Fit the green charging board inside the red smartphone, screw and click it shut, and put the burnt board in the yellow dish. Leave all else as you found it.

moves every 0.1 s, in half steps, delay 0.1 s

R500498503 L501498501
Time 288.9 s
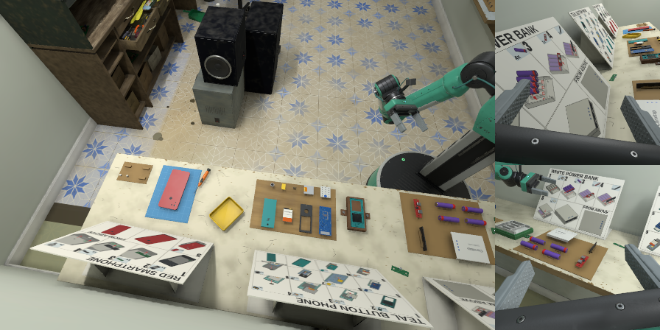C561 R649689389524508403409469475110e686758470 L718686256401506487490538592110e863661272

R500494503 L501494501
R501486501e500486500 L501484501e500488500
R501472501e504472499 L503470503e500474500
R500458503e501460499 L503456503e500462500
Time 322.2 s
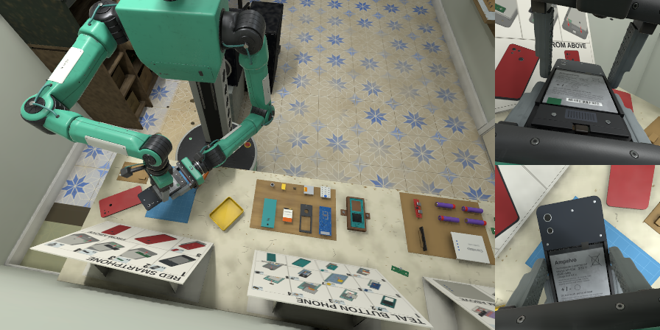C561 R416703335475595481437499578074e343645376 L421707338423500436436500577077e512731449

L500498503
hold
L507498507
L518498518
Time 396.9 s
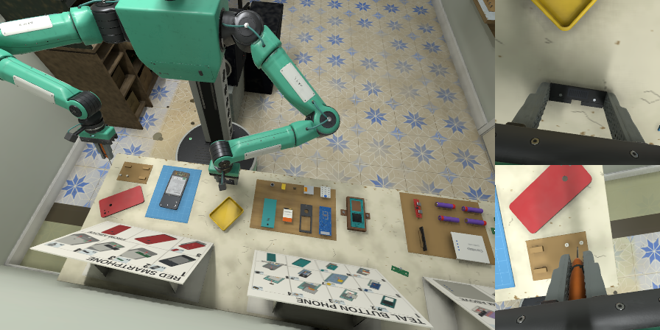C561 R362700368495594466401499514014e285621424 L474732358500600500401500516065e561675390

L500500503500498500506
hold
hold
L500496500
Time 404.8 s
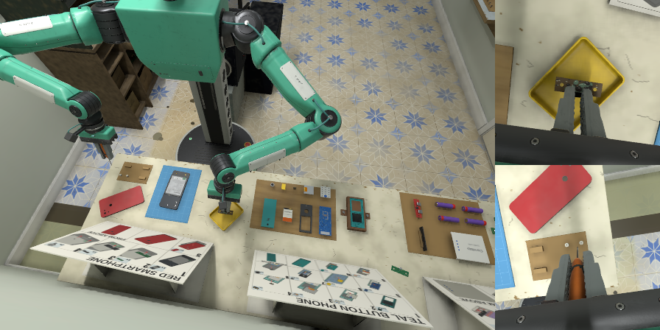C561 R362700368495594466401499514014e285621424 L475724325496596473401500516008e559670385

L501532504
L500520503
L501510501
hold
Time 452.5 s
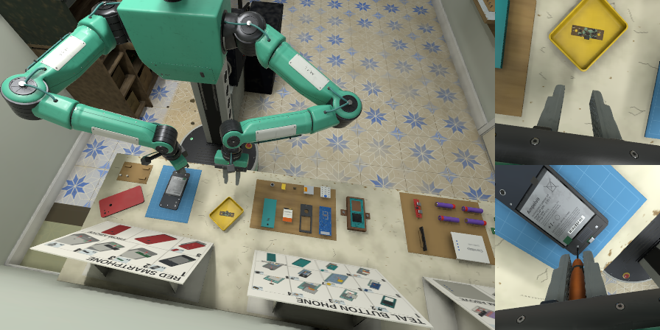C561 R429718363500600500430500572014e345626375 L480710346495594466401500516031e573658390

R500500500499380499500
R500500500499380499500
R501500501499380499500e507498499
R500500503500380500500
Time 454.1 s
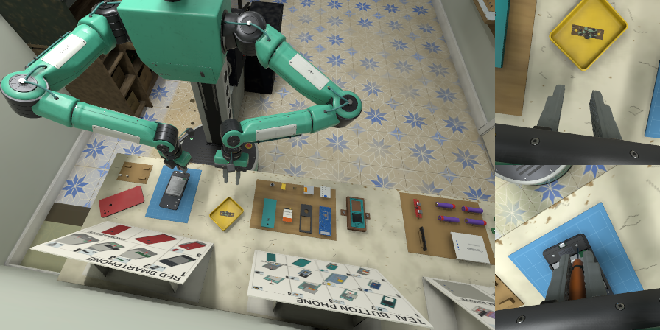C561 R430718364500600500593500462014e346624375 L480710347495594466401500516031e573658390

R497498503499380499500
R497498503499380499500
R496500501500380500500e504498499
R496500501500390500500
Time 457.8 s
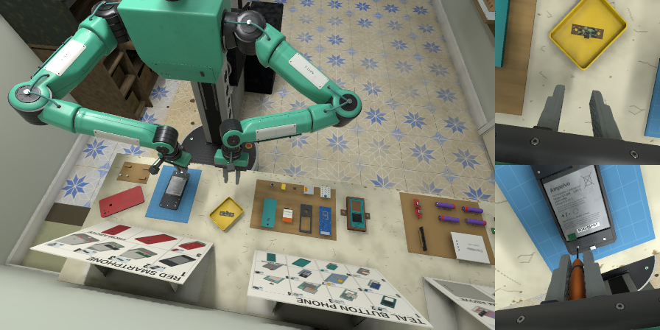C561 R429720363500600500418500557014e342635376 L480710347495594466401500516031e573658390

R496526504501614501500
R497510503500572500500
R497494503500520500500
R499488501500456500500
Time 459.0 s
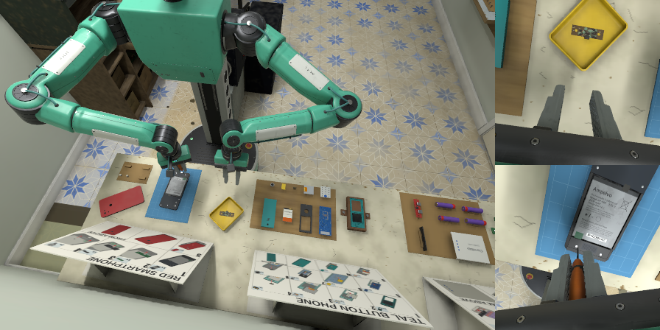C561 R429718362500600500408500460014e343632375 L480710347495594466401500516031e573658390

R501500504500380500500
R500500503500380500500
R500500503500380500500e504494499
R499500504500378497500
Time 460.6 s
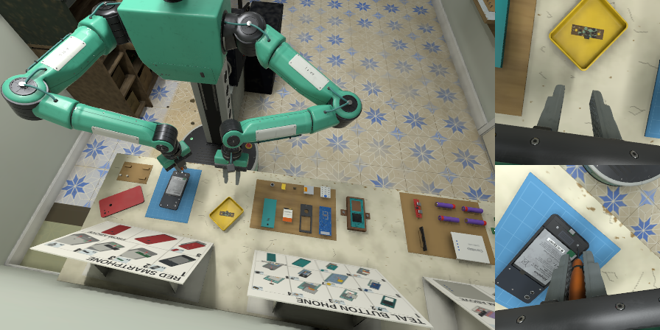C561 R429718364500600500568500573014e345626375 L480710347495594466401500516031e573658390

R497500503500474500500
hold
hold
hold
R500504503
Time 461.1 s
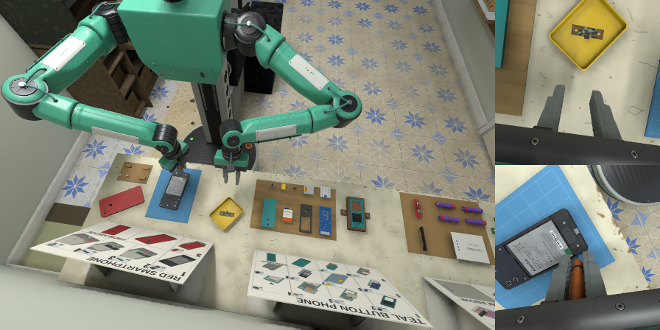C561 R429718364500600500551500586014e344627375 L480710347495594466401500516031e573658390

R500510503
R499518501
R499522501500508500500
R497524503500546500500e508514497
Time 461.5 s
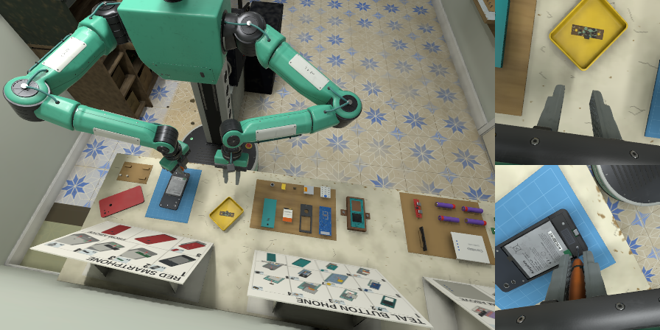C561 R429719364500600500552500585014e345628375 L480710347495594466401500516031e573658390

R499530504500588500500
R499530504500610500500
R500530503501614501500
R499530501503616500500
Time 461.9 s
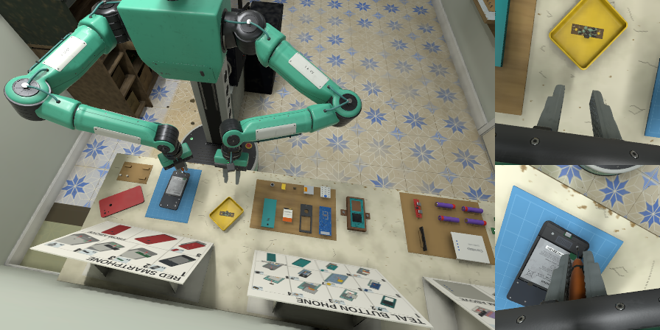C561 R430720364500600499592501538014e345628375 L480710347495594466401500516031e573658390

R499530501501616499500
R499530501501614499500e500528500
R499530501501614499500
R497534500500616500500
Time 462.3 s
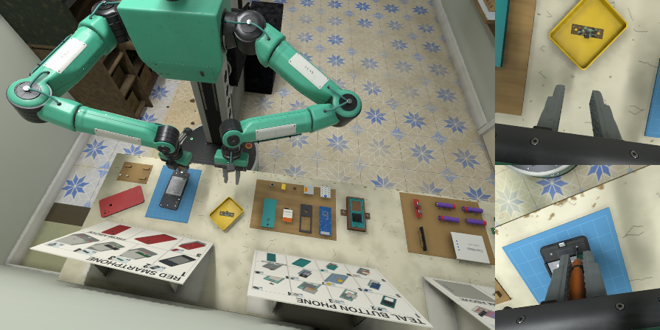C561 R430720364500600500585500448014e345631375 L480710347495594466401500516031e573658390

R496538501500616500500
R496538501500614500500
R496538501501614499500
R494538500501616499500e494532503
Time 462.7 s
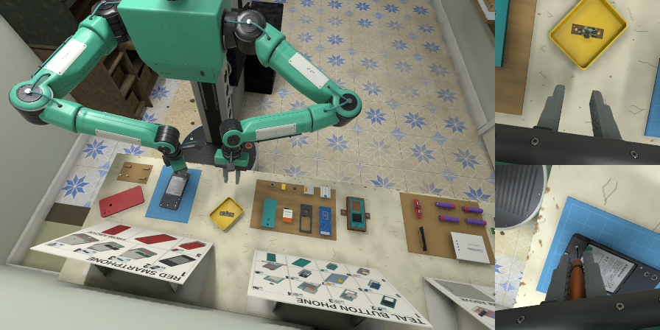C561 R430720363500600500519500402014e344634375 L480710347495594466401500516031e573658390

R496538501500616500500
R494538503500616500500
R494538503500614500500
R494538503500614500500
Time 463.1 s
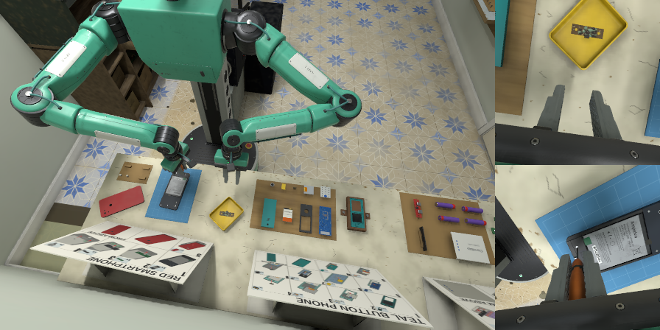C561 R430720363500600500448500415014e343636376 L480710347495594466401500516031e573658390

R494534503500608500500
R496514501500570500500
R499496501e500498500
R499488501e501488499
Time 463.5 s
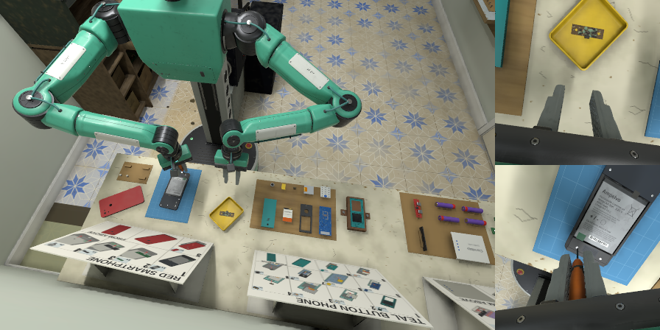C561 R429720363501600500408500460014e341640376 L480710347495594466401500516031e573658390

R500486503
R499490504
hold
hold
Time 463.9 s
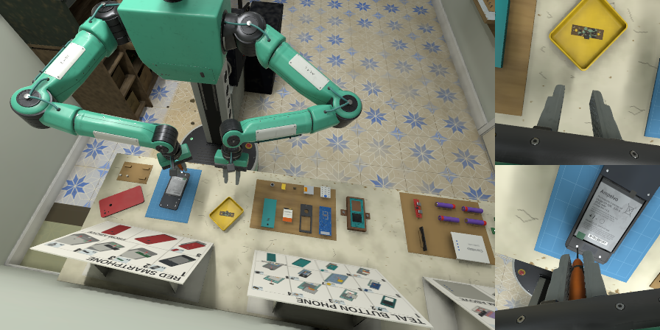C561 R429718363500600500408500460014e341638376 L480710347495594466401500516031e573658390

hold
hold
R497500503500484500500
R496498504500462500500
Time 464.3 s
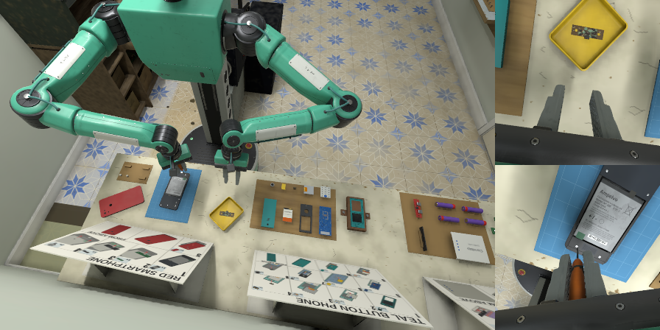C561 R429718363500600500409500459014e341638376 L480710347495594466401500516031e573658390

R493498504500434500500
R492500506500412500500
R492500506499402499500e496490501
R490500507499398499500e496488501
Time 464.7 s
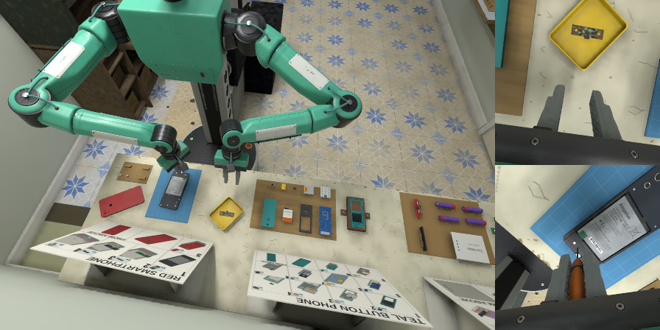C561 R428718363500600500449500414014e340636376 L480710347495594466401500516031e573658390

R490498507500396500500e493486501
R490498507500396500500e496492501
R489498506500396500500e496490501
R489500506500396500500e493490501
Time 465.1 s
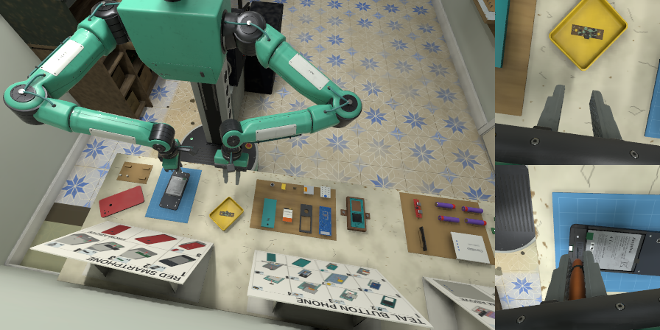C561 R426718364500600500514500401014e340634377 L480710347495594466401500516031e573658390

R489498506499396499500e494492503
R489498506499396499500e494490503
R487498507500396500500e492490503
R487500507500396500500e494494503
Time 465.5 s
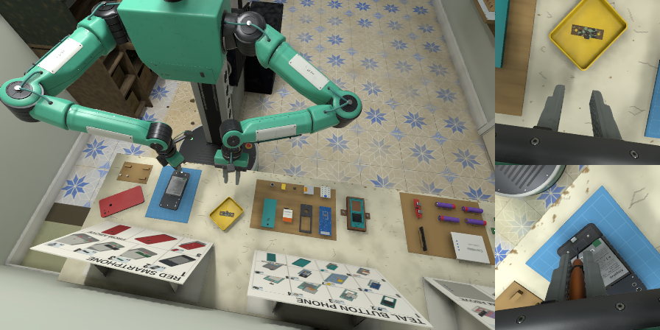C561 R424718365500600499579499439014e338631377 L480710347495594466401500516031e573658390

R489500506500396500500e492492503
R487500504500396500500e494492503
R487496504500396500500e494490503
R487498504500396500500e494490503
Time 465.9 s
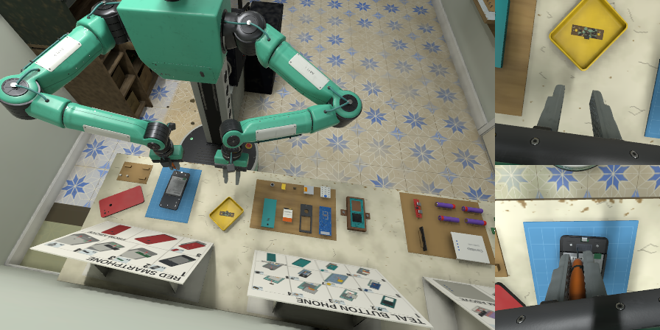C561 R422718366500600500598500520014e336629378 L480710347495594466401500516031e573658390

R489498503500398500500
R489500503500402500500
R492498503499424499500
R492498503499448499500
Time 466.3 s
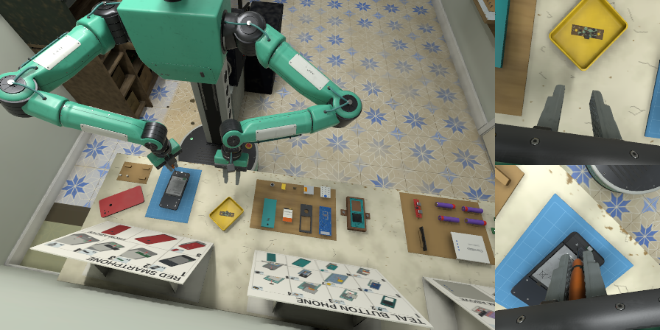C561 R420718366500600500564500577014e335627379 L480710347495594466401500516031e573658390

R494498503500474500500
hold
R501498501500498500500
hold
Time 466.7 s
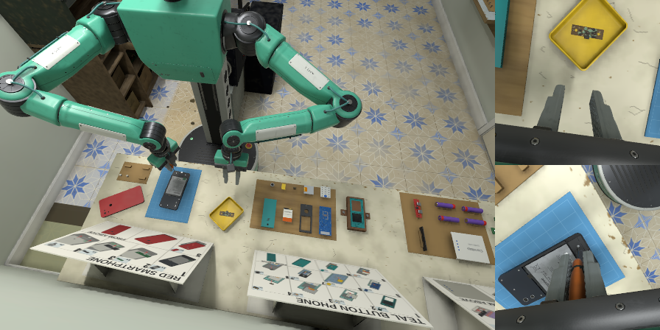C561 R419718366500600500554500584014e334627379 L480710347495594466401500516031e573658390

hold
R497504503
R500510503
R500518503
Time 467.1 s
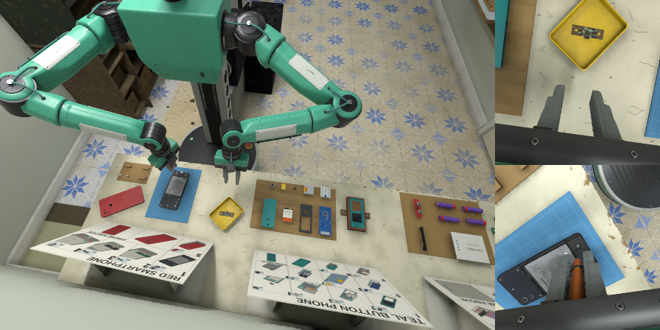C561 R419719366500600500554500584014e335628379 L480710347495594466401500516031e573658390

R499522501500508500500
R497524503500550500500
R497528503500594500500e501522499
R499530501500616500500
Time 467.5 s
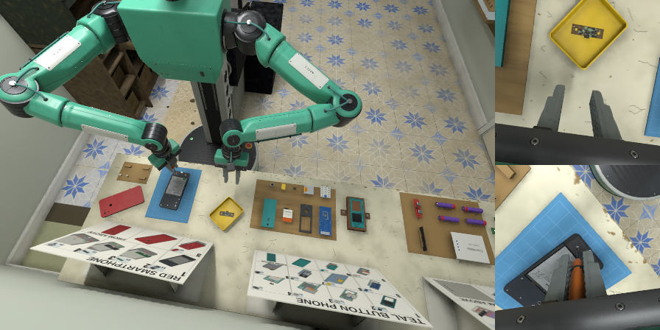C561 R420719366500600499572501569014e335629379 L480710347495594466401500516031e573658390

R499530501503622500500
R499530501503622500500
R499530501501622499500
R499530501500622500500
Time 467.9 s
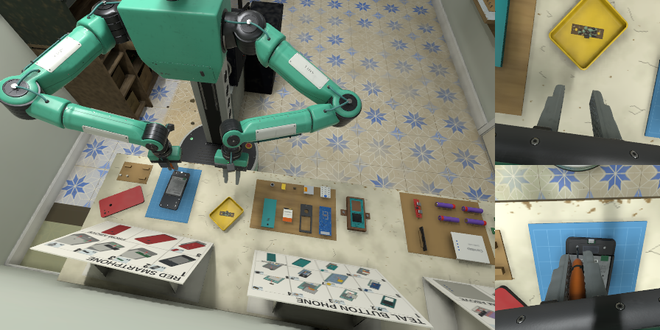C561 R420719366500600500598500478014e334633379 L480710347495594466401500516031e573658390

R499530499500622500500e499534501
R499530499501622499500e497532503
R497530500500622500500e493536504
R497530500499622499500e492536506
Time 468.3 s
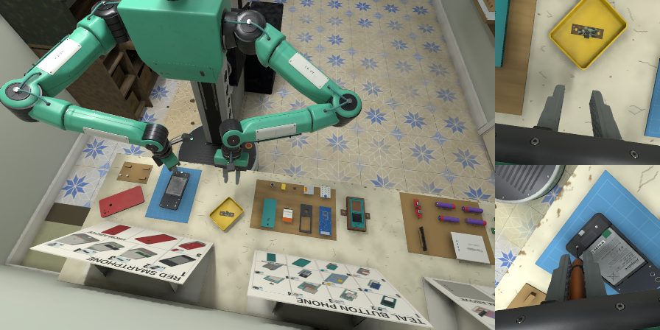C561 R420719366499600500554501416014e334635379 L480710347495594466401500516031e573658390

R497530500499622499500e492534506
R496530499500622500500
R496530499500624500500
R496528499499624499500
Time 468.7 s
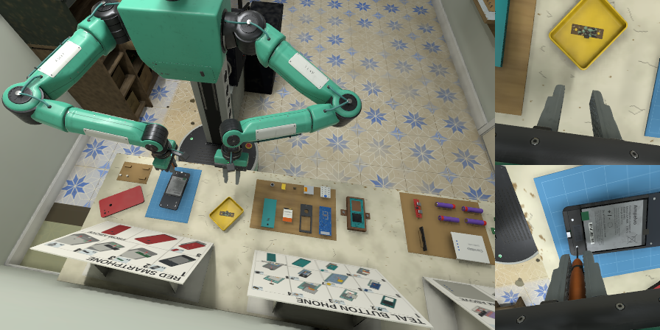C561 R420719365499600501458500409014e332640380 L480710347495594466401500516031e573658390

R494528500499622499500
R496528501500622500500e496536507
R496528501499622501500e497532506
R496528501499622501500e496534507
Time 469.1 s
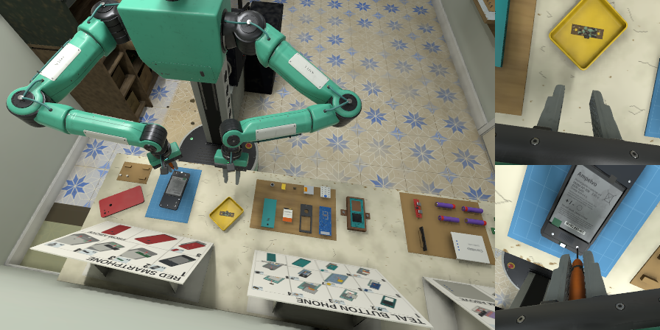C561 R420720365500600500407500464014e331644381 L480710347495594466401500516031e573658390

R496528501500622500500
R497528503500622500500
R497528503500622500500
R497528503500622500500
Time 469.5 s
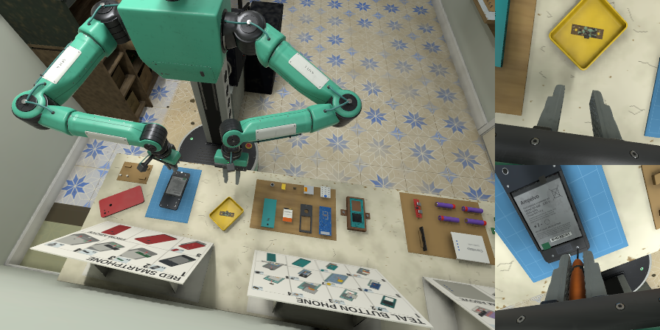C561 R419720365500600499413500550014e330649382 L480710347495594466401500516031e573658390

R497524503501614499500e499536510
R499510501501574499500
R499494501500522500500
R500488500500456500500
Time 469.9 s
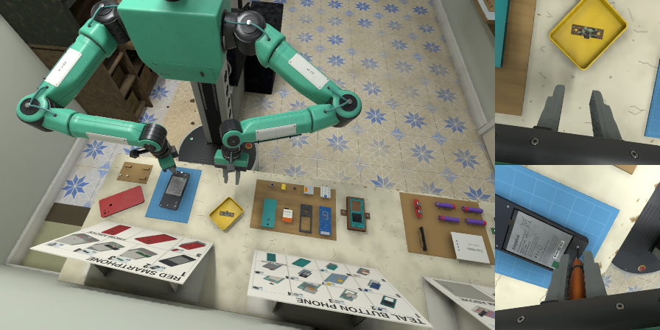C561 R419720366500600500461500592014e329654384 L480710347495594466401500516031e573658390

R499486501499406499500
R500490503499384499500
R499494501499380499500e504472493
R499500501500380500500
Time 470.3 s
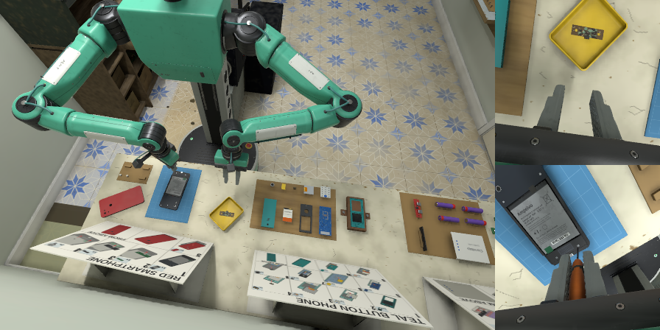C561 R419717365500600500412500548014e329650383 L480710347495594466401500516031e573658390

R500500500499380499500
R501500501499380499500
R500498503499380499500e506478494
R500498503499380499500
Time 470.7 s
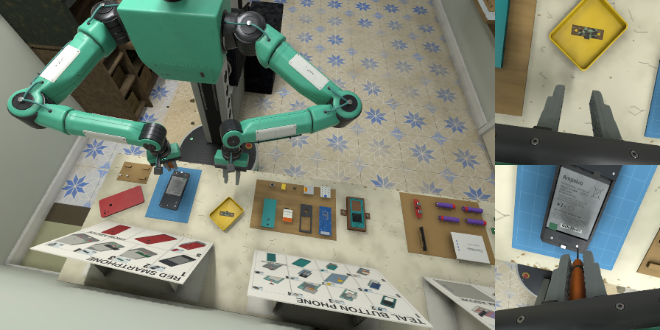C561 R420718365500600500412500452014e331644381 L480710347495594466401500516031e573658390

R500498503499378499500
R500500503499378499500
R500500503500380500500e506478494
R500498503500380500500
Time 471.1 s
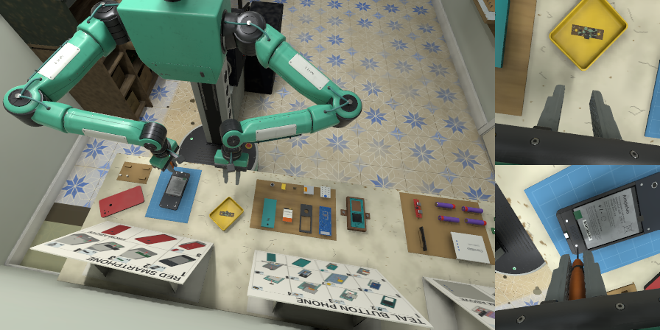C561 R420718365500600500472500404014e331641381 L480710347495594466401500516031e573658390

R500498503499380499500
R499500504499378499500
R499498504499380499500
R499498504500380500500e507482496
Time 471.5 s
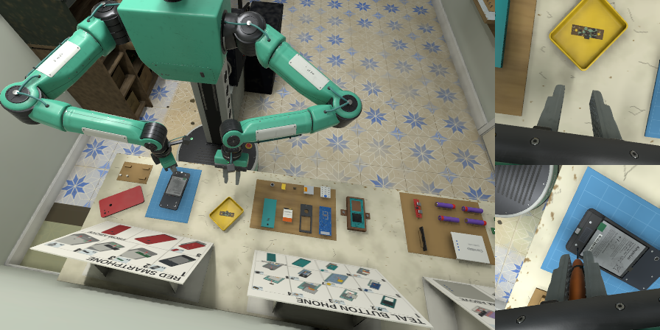C561 R420718365500600500557500418014e332637380 L480710347495594466401500516031e573658390

R497500506500380500500
R496500504500378500500
R496500504499378499500
R497498503499380499500e503486497
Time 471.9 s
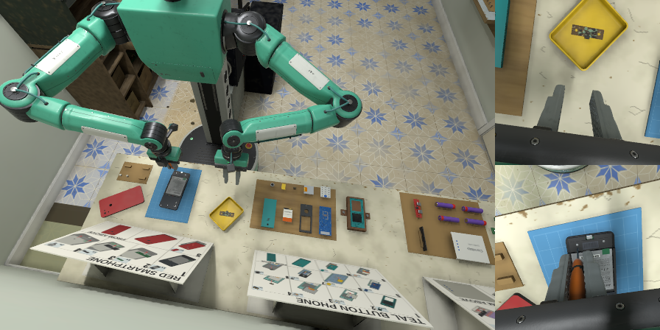C561 R420718366500600500600500492014e333634379 L480710347495594466401500516031e573658390

R497498503500380500500
R497498503500382500500
R496498501499392499500
R496498501499430499500e500490500
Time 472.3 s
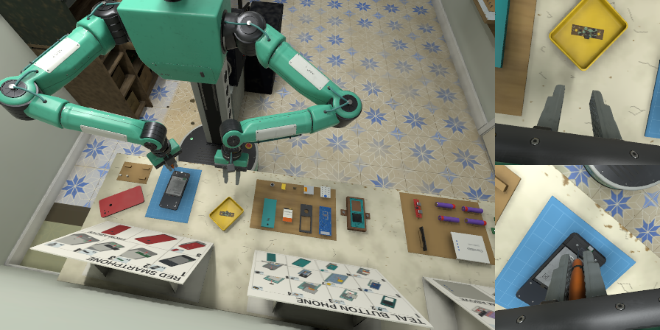C561 R420718366500600500563500577014e333631379 L480710347495594466401500516031e573658390

R499500501
hold
hold
R499498501500500500500
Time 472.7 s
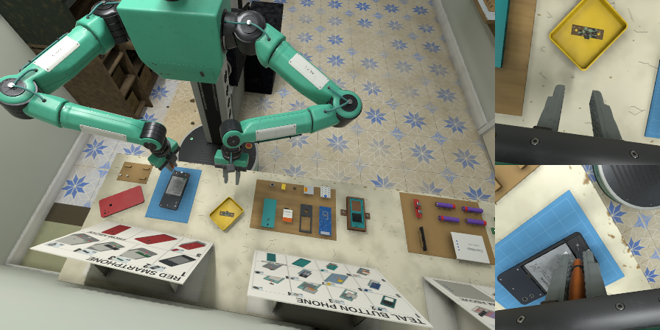C561 R420718366500600500554500584014e334630379 L480710347495594466401500516031e573657390

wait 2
R497504503
R497510503
R497518503
R500522503500508500500
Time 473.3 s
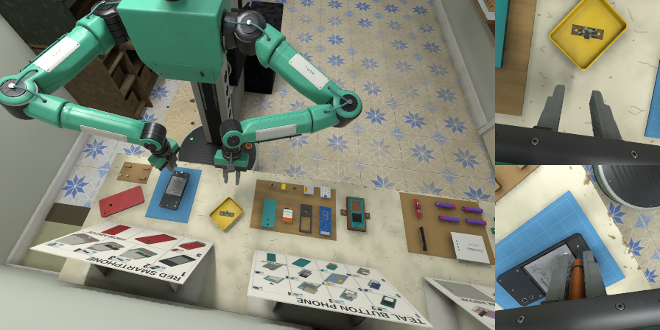C561 R419719366500600500554500584014e334631379 L480710347495594466401500516031e573657390

R500524503500548500500
R500528503500594500500
R500530503501616499500
R500530503501622499500
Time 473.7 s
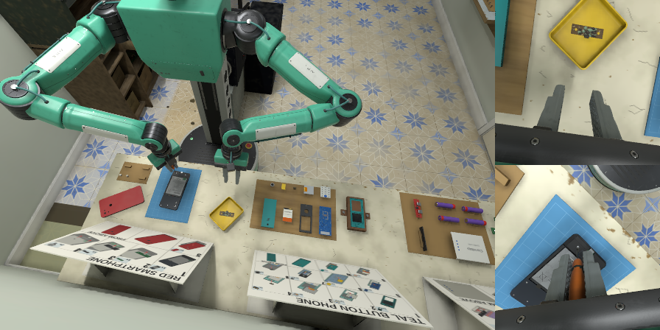C561 R420719366500600499585501552014e334634379 L480710347495594466401500516031e573657390

R499530501501622499500e497536503
R500530500501622499500e497534503
R500530500501622499500e497532503
R499530499501622499500
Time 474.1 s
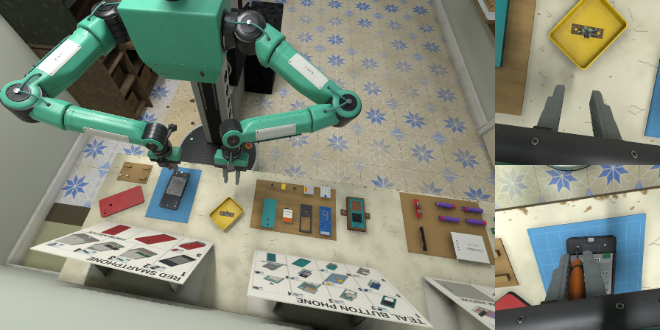C561 R420719366499600500594501467014e333637380 L480710347495594466401500516031e573658390

R499530499501622499500
R499530499499622499500
R499530499499622499500
R497528497499622499500
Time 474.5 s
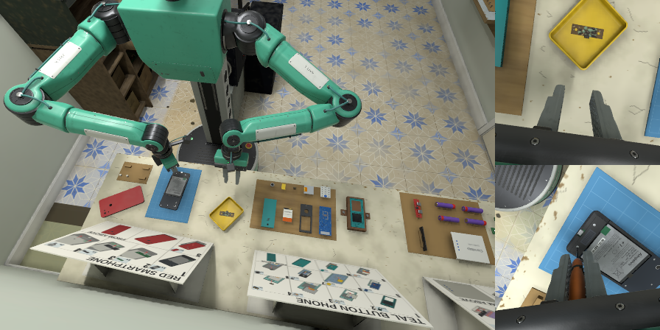C561 R420720366499600500544501410014e332641380 L480710347495594466401500516031e573658390

R496528499499622499500
R496528499499622499500
R496528499500622500500e494534509
R496528499500622500500
